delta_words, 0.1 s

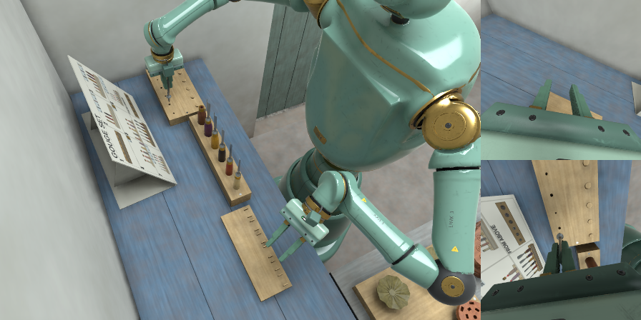R -190 908 851, 0 100 -1, 90 1 44, 6. L 142 849 272, -61 60 -52, -65 -1 76, 36. Base. Camera 1814, 5 85 52, 100 -6 0

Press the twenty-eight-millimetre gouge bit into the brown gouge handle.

R right 31 up 30 near 22 tipaway 0 close 6 L right 0 B500500500
